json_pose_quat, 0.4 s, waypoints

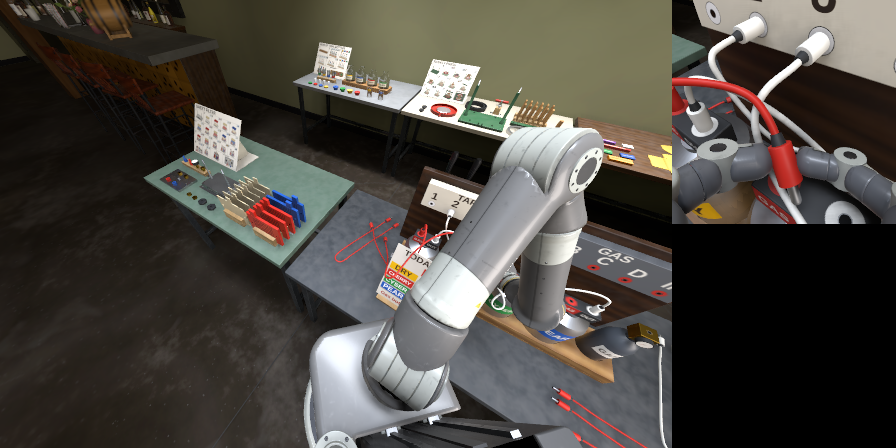R 355 -397 1010, 90 -10 -42, -15 -98 -10, 15, tips 0 -20 157, 30 100 175, 0 18 159, -30 107 171. Base. Camera 15 142 1669, 62 -12 -77, -19 -98 0
{"arm": {"position": [0.355, -0.397, 1.010], "rotation": [0.000, -0.838, 0.092, -0.538], "gripper": 0.015, "thumb": [0.000, -0.020, 0.157], "index": [0.030, 0.100, 0.175], "middle": [0.000, 0.018, 0.159], "ring": [-0.030, 0.107, 0.171]}, "base": [0.000, 0.000, 0.000]}

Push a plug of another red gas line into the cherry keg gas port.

{"arm": {"position": [0.354, -0.398, 1.015], "rotation": [0.001, -0.838, 0.093, -0.538], "gripper": 0.000, "thumb": [0.000, -0.015, 0.155], "middle": [0.000, 0.009, 0.155], "ring": [-0.030, 0.108, 0.170]}}
